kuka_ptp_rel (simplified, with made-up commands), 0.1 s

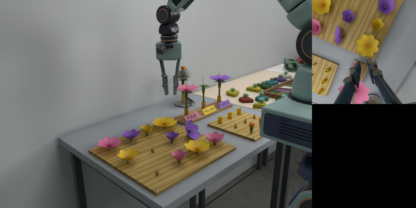R joints 4 37 11 94 -9 50 -120, 558 30 153, -1 -1 -100, 77 64 -1, 21. Torso joints 385. Base. Camera -254 817 475, 71 -62 -32, -67 -75 -4

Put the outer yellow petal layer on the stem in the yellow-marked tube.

PTP_REL {A1 -1.00, A2 1.79, A3 0.12, A4 0.61, A5 -0.83, A6 -2.71, A7 0.04}
